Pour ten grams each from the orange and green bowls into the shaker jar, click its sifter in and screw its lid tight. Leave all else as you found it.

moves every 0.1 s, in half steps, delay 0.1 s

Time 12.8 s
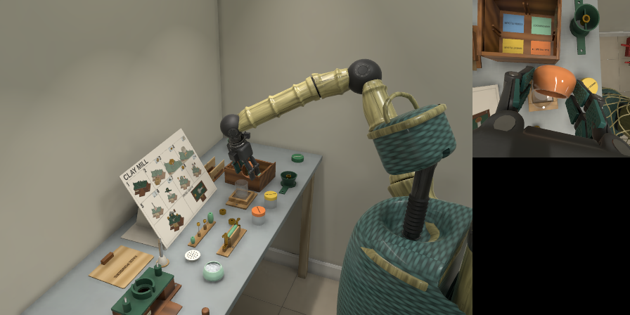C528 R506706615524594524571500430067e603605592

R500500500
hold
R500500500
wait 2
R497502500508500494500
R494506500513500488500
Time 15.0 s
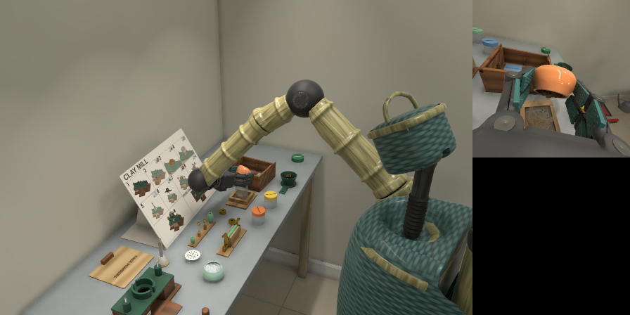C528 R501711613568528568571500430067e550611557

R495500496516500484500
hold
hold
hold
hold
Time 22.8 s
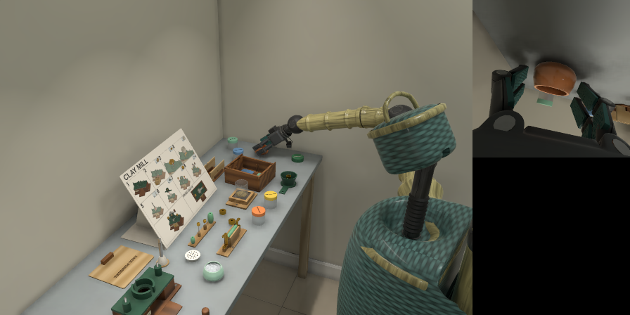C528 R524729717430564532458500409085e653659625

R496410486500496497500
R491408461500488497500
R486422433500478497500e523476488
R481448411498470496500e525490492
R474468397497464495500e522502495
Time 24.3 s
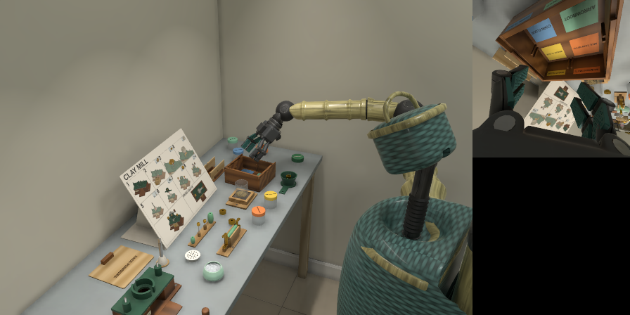C528 R509706649436572475537500407085e659652622

R475502387501462496500
R475500390501460496500e460484501
R475502390501460496500
R475502390502462494500
R478502390504462495500
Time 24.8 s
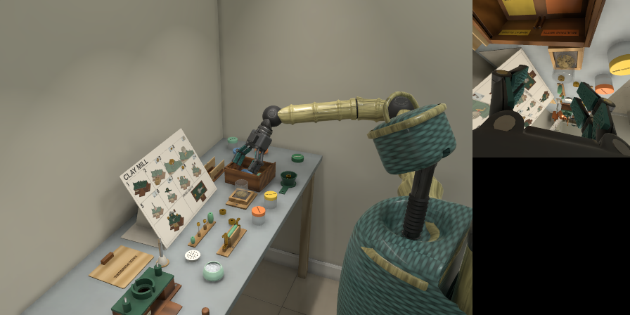C528 R503706620451576456567500426085e650649622

R477500391503462497500
R475500390503462497500
R477500391503462497500
R477500391503462497500e431480492
R478500393504462498500e428478489
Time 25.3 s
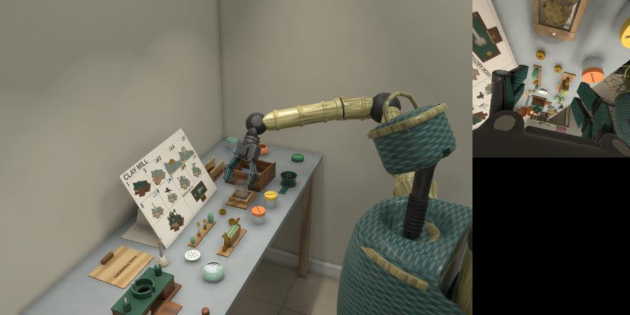C528 R497706591471579445589500454085e635645622

R477500391504462498500e425480486
R478500393504462498500
R477500394504462498500
R478500393504462498500
R478500393504464498500
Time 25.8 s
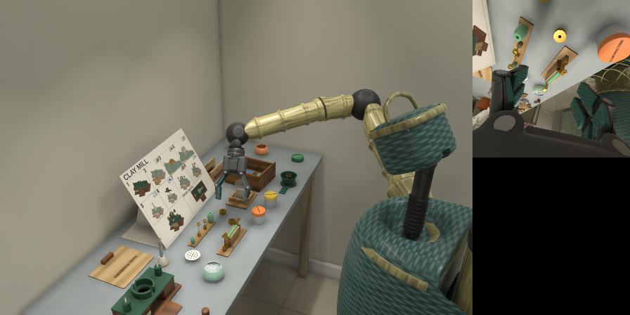C528 R491706563493581442599500488085e614640618

R478500393504464501500e414482469
R478500395504464501500e412482465
R478500395504464501500e410486461
R477502394504462501500e408490457
R477502394504462501500e407492453
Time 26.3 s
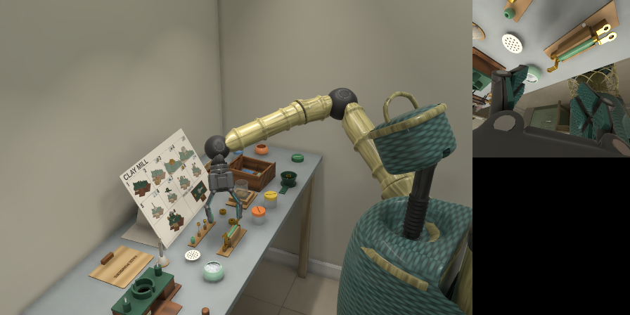C528 R485706535512584447598500522085e591636609

R477506394504464501500e406496450
R478516395504464501500e409500447
R481536408503468503500e415510449
R484550423503474503500e427518459
R490550453502484501500e450522476
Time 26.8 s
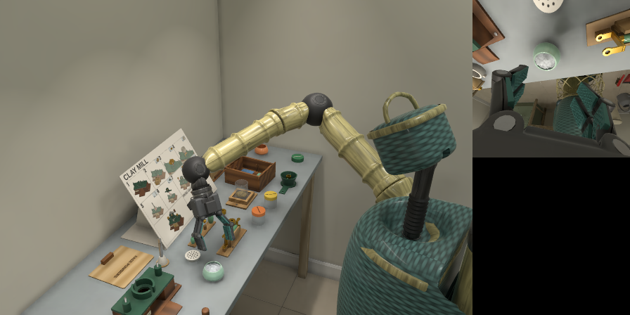C528 R480711508527586457585499552085e566635596

R497540479499492502500e475518492
R500522494499498502500
R500508500
hold
hold
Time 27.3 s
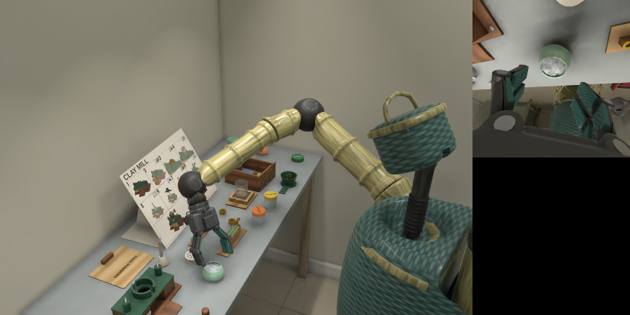C528 R479719503528587459582500557085e559639592

hold
hold
hold
R502500501
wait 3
R500518494
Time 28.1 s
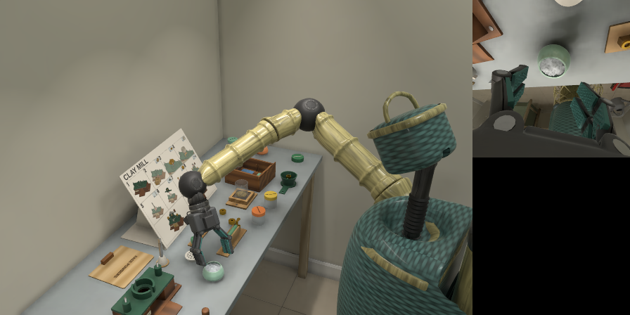C528 R479719504528587459582500557085e559639593

R499536492
R498550490
R498552493
R501542496
R501528498
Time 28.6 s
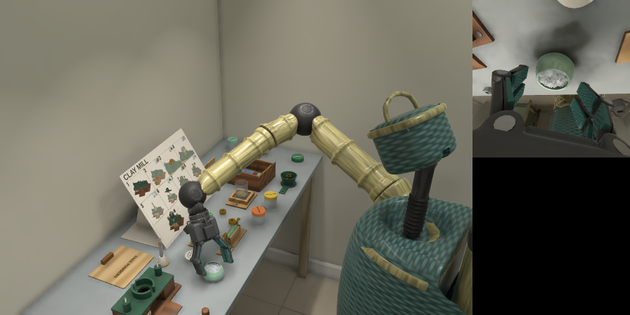C528 R479728502528587459582500557085e556644593

hold
R500504500
R500500500500500500465
hold
hold
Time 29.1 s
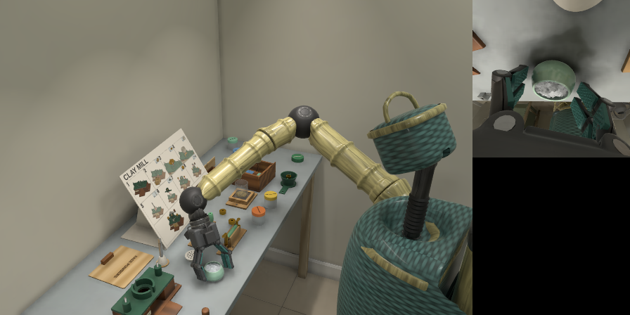C528 R479732502528587459582500557085e555646593

hold
hold
hold
hold
hold
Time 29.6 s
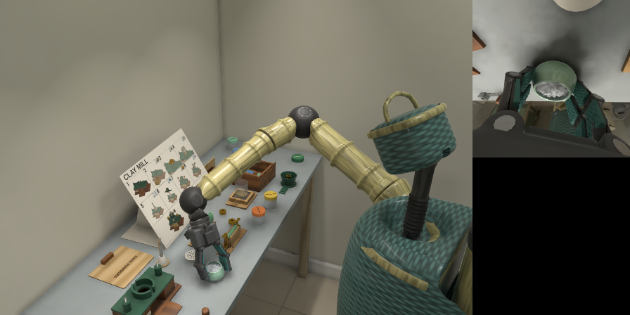C528 R479732502528587459582500557066e555646593

hold
R500488500e502488494
R500474500
R500448500
R500426500
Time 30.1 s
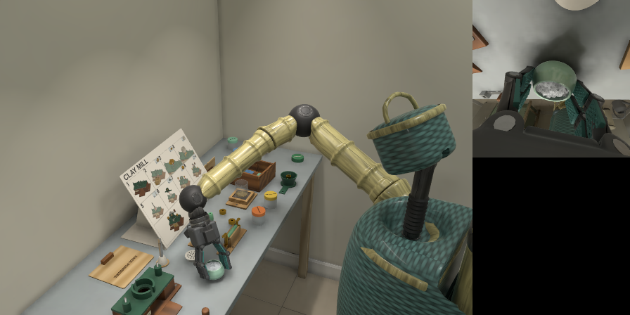C528 R479729502528587459582500557066e556644592

R500408500e519458493
R500398500e520452488
R500392503e525450489
R504396511503504500500
R509406536506510502500
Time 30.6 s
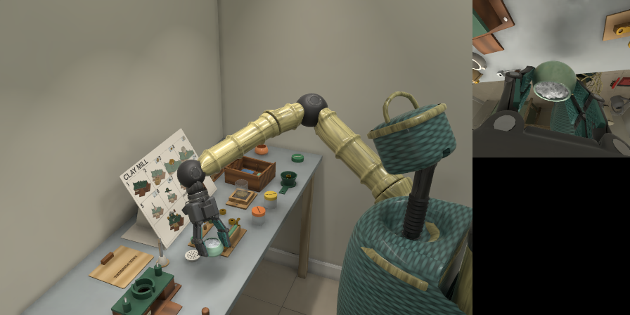C528 R479705502528587459582500557066e561633591

R514422561510516506500
R517446585514522509500
R520468598516524509500e584462521
R520486603518526507500e581466519
R520494606520526507500
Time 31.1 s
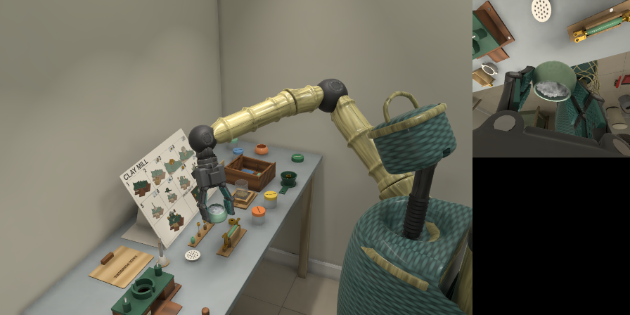C528 R483687520517592464590500543066e579621595

R523498606520526507500
R523500606522528505500
R523500606523528504500
R520500606523528504500e558476502
R520500606521526502500e554476498
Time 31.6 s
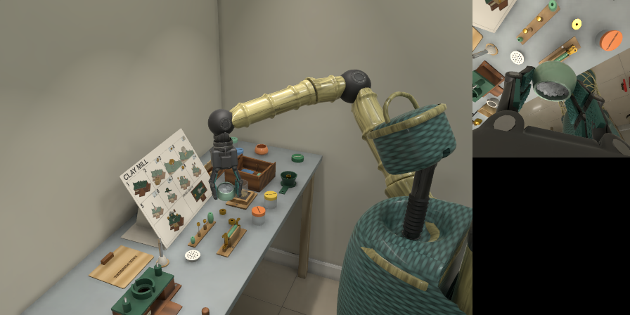C528 R489687549504598479598500518066e599616599

R523498606523526501500
R523498606523528501500
R523498606523528498500
R522500607523528498500
R522500607523528498500
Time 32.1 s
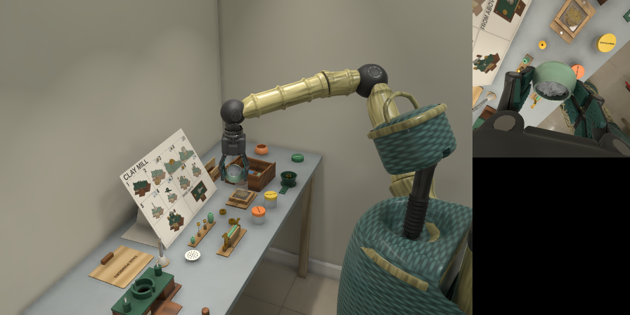C528 R495687577500600497600500493066e612611600

R523502606522526495500
R523506606522526492500
R521518602522526492500e498490490
R521534596521526494500e491496495
R517558579518522494500e485508506
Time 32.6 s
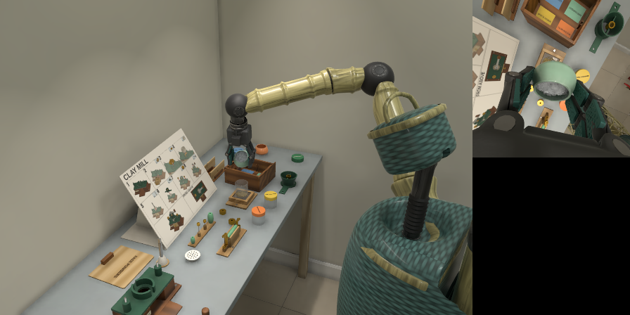C528 R501689606505599515595500469066e616610599

R511580559512514495500e478518510
R504586532512508495500
R502574510512502495500
R500544497512500495500
R498514496511500496500
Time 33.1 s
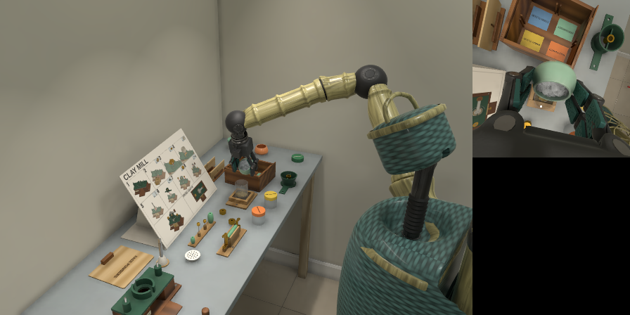C528 R504707619512596526590500457066e610613601

R497498497507500498500
R500498497
hold
hold
hold
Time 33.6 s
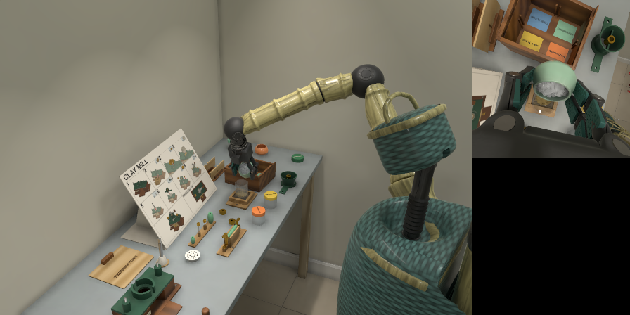C528 R504709619514594531590500457066e608612599

hold
hold
R498498499
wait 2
R500500497
hold
R498498499508500496500
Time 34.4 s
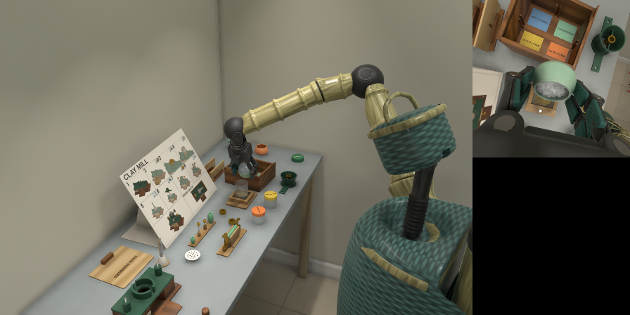C528 R504709619514594531590500457066e608612599

R498496499522500490500
R498498496533500483500
R497500495535500483500
R498502496527500486500
R501502498514500493500
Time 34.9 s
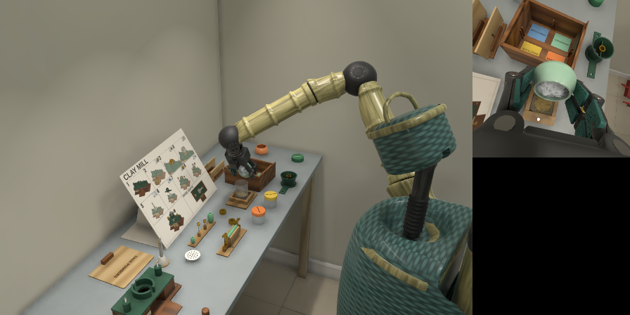C528 R503709618523584549590500457066e598606591

R500502497527500486500e459508489
R498506493563500469500e409542496
R492508491554500473500e419540497
R496502499490500505500e512490495
R508488506441500529500e584456500
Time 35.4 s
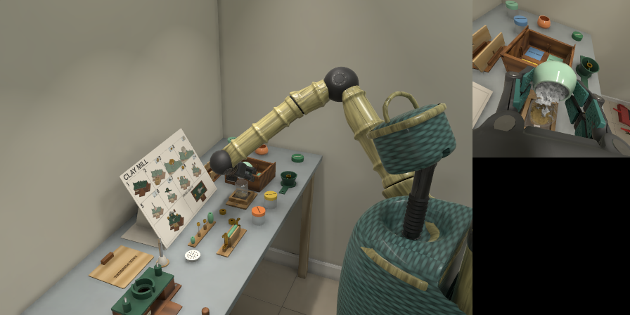C528 R502711617535558574590499457066e582611588

R507484504451500527500e574466505
R497496500
hold
hold
hold
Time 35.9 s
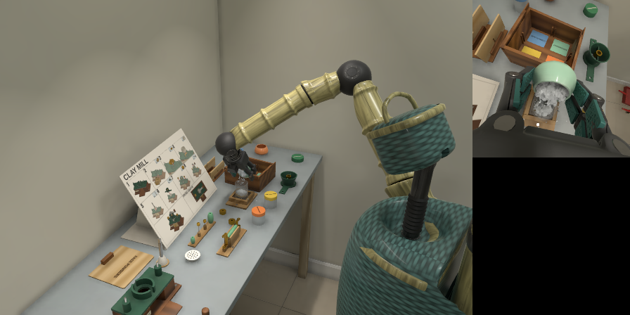C528 R503710618526580554590500457066e594605588

hold
hold
hold
hold
hold
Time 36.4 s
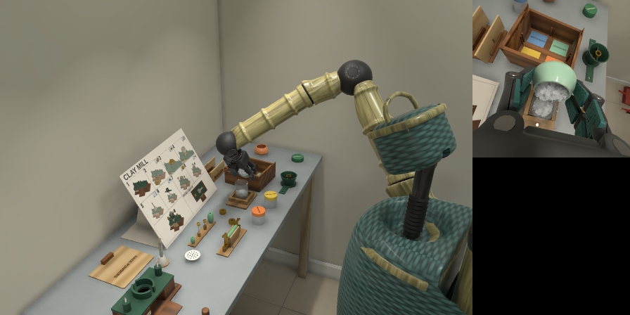C528 R503709618525580554590500457066e594605588

hold
R500500500496500502500
R500500500490500505500
R502500501484500507500
R503502503481500507500
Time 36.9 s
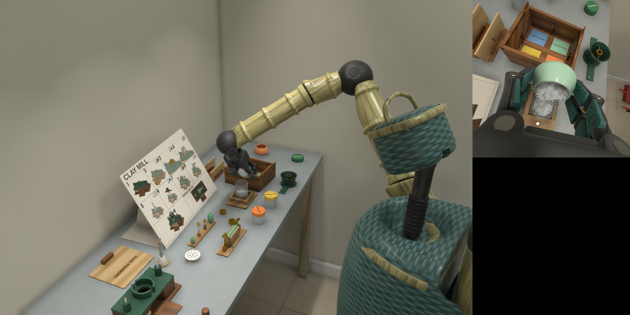C528 R503710618524582551590500457066e596606589

R503502503484500507500
R502502501489500507500
R498498499495500503500
R498498499
hold
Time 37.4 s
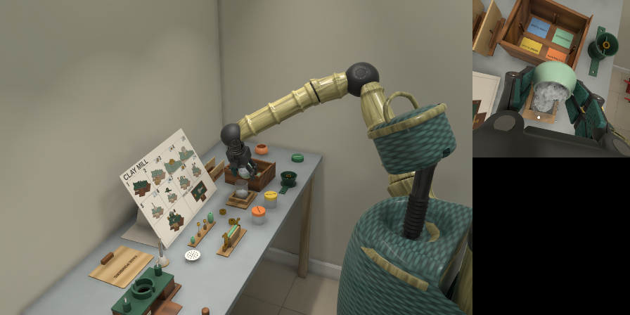C528 R504710619519589541590500457066e602609595

hold
hold
hold
R500498500495500503500
R502496501488500505500
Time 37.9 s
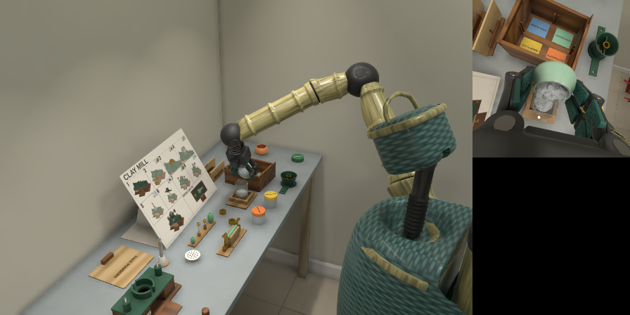C528 R504710619519589540590500457066e602609595

R503494503479500509500
R502486501474500512500
R500452497481498510500
R499418489489496507500
R493406462490492505500
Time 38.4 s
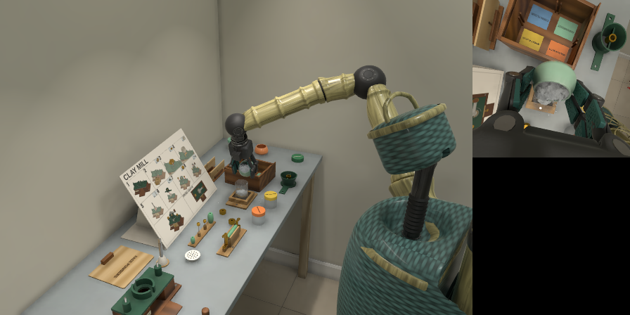C528 R504706619512596525591500458066e611613601

R485418437488486505500
R479444417483478504500
R478468403482474503500
R477486394481474504500
R477496391481474504500e489504501
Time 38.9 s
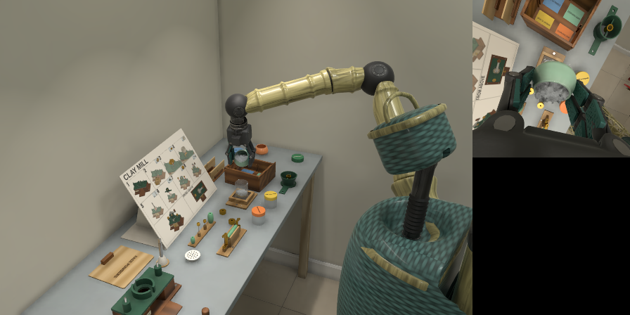C528 R500687602504599514596500472066e616609599

R477502391479472503500e480506502
R474502392477472502500e473510504
R475500390477472502500
R477502391477472502500
R477502391477472499500
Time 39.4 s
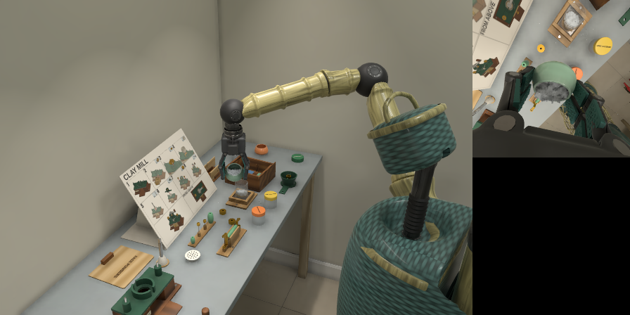C528 R494687573500600496600500497066e610611599

R475502393479474498500
R475502390479472498500
R476502388477472496500e438518492
R477502391478472495500e435518487
R477502391480474493500e429522485
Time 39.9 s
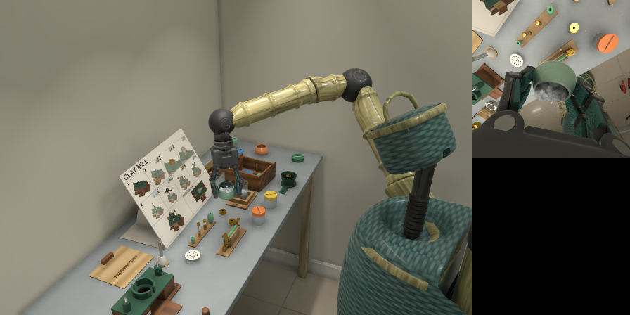C528 R488687544505597478597500523066e596615598

R477504391480474493500e425526484
R477506391480472493500e420528480
R477518394479474490500e416534479
R480534400482476490500e414540477
R482558416485480493500e422548484
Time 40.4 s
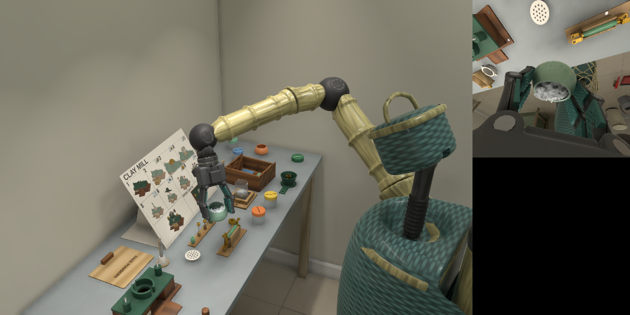C528 R482688516519591464589500546066e576622593

R488580437488484495500e434552489
R494598464493490496500e452552498
R499606486e468550507
R500606497e475548511
R500604500e478546510
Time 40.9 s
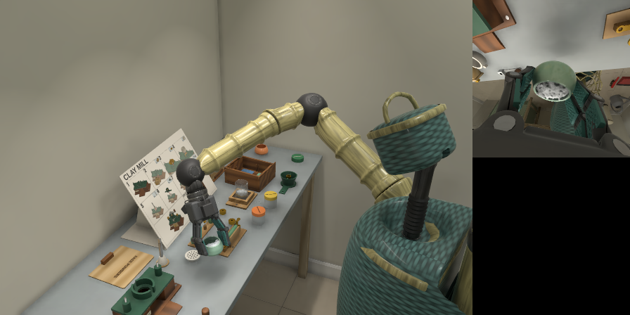C528 R479709502529587459582500557066e560634590

R500586500e481538507
R502566501e486528504
R500542500e490518502
R500526500500500500518e494510500
R500512500
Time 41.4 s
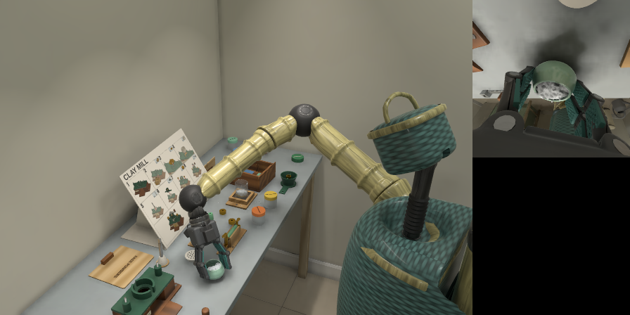C528 R479730502529587459582500557066e555644592

hold
hold
hold
hold
hold
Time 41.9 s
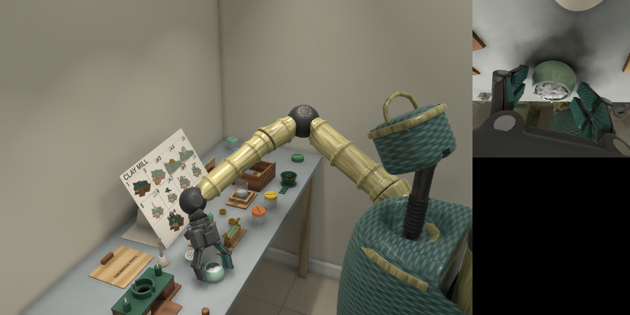C528 R479732502529586459582500557084e555645592

hold
R500482500
R500462500
R500438500
R497422503502502501497
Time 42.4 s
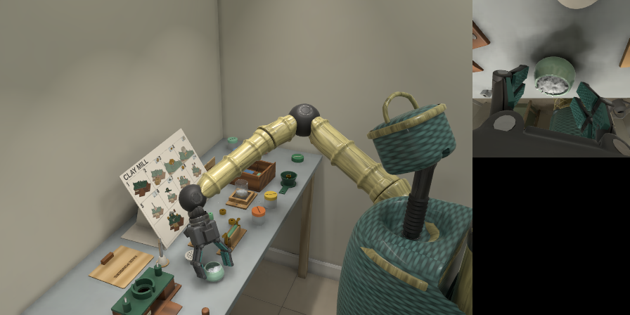C528 R479728502529587459582500557084e556643592

R487416512508510506500e526444488
R477426525514518509496e530432480
R470450532518522510500
R468476535522522511497
R466490537522524511500
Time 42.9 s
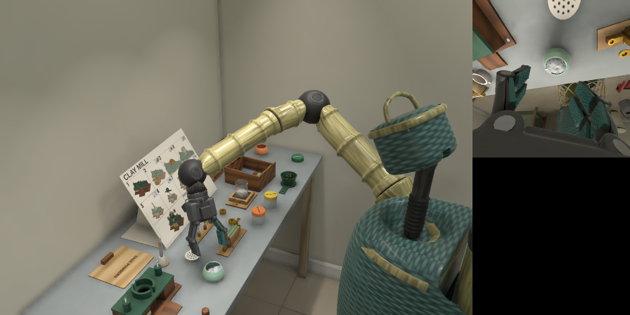C528 R474710506519591464588500547079e563629589

R466496537524524509497
R466498537524524509500
R466502537525524508497
R468510535526524506500e493456452
R468520535526524506500e487460447
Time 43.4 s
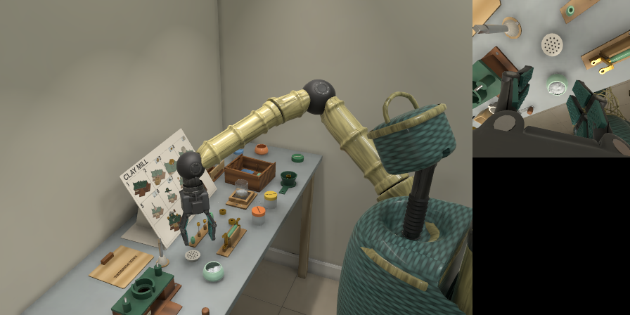C528 R465708517505598482596500526070e564618581

R471540531522522505500e479476454
R477556528519518503500
R485556518512512502500
R495542506506504502497
R500520500
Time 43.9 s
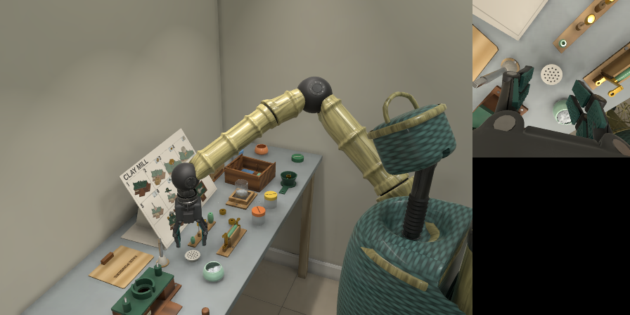C528 R458719524501600499600500509070e558613571

hold
R500502500
hold
R500500500
hold
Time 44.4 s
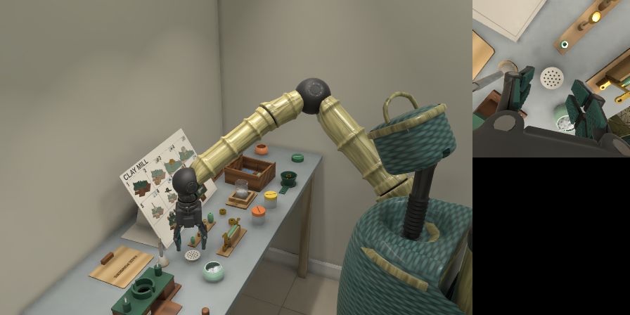C528 R458722525500600500600500509067e558614571

hold
hold
hold
hold
R502514501
R502530501
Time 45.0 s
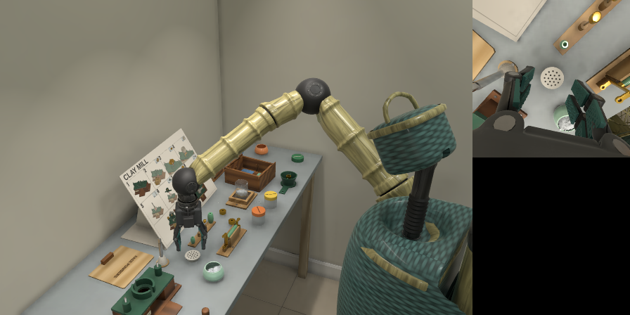C528 R458722525499600500600501509067e558614571

R500542503
R502544501e484512497
R503534500
R501522498
R500512500
